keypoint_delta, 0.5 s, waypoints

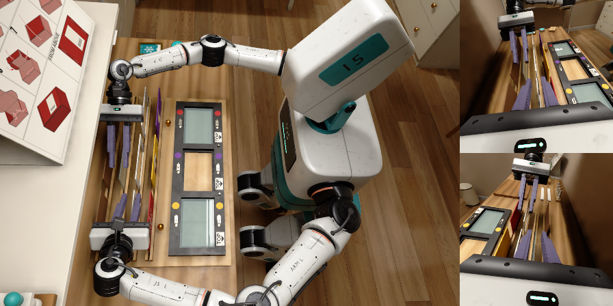R -224 883 437, 3 53 -85, -100 0 -3, 26. L -175 882 331, -3 53 85, 100 0 3, 26. Base. Camera 1018, 9 87 48, 99 -10 0

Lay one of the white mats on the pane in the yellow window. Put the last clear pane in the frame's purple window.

R500527500 L499528499
